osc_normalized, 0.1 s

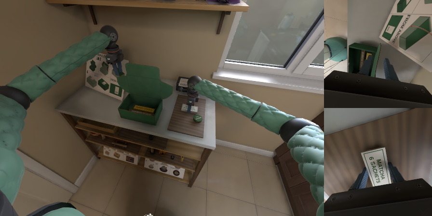R 823 -82 22, 0 0 -100, 99 -14 0, 55. L 840 392 258, 1 0 -100, 99 -13 1, 34. Base. Camera 147 15 670, 70 10 -70, 15 -99 0

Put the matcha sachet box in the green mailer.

[0.000, -0.002, 0.017, 0.000, 0.000, 0.000, 0.09, 0.000, 0.000, 0.000, 0.000, 0.000, 0.000, 0.38, 0.000, 0.000, 0.000]
